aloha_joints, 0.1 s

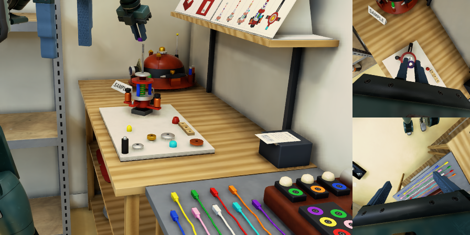R joints 116 46 -93 114 -67 97 -111, 381 -169 1176, 0 0 -100, 0 100 0, 110. L joints 44 123 -66 105 79 -56 -107, 243 696 1074, 13 48 -87, 96 -27 0, 18. Torso joints 467. Base. Camera 659 -739 1273, -18 93 -32, 98 20 4
[0.764, 2.142, -1.148, 1.832, 1.371, -0.984, -1.869, 0.17, 2.022, 0.806, -1.624, 1.991, -1.173, 1.691, -1.940, 1.00, 0.467, 0.000, 0.000, 0.000]

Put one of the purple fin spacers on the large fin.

[0.763, 2.133, -1.148, 1.814, 1.374, -0.981, -1.880, 0.08, 2.022, 0.806, -1.624, 1.991, -1.173, 1.691, -1.940, 1.00, 0.467, 0.000, 0.000, 0.000]
